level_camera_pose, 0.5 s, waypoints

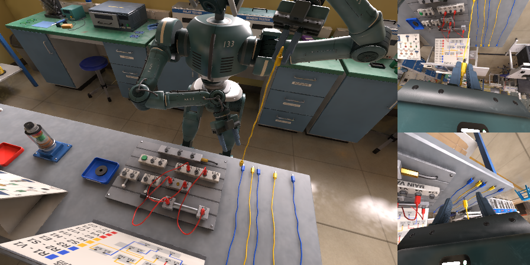R 143 607 476, 32 76 -56, 87 0 49, 56. L 211 219 459, -38 76 -53, 81 0 -58, 13. Base. Camera 710, 1 74 67, 100 -1 0
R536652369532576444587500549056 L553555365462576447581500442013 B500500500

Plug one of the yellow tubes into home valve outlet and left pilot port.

L553555365462576447581500442000
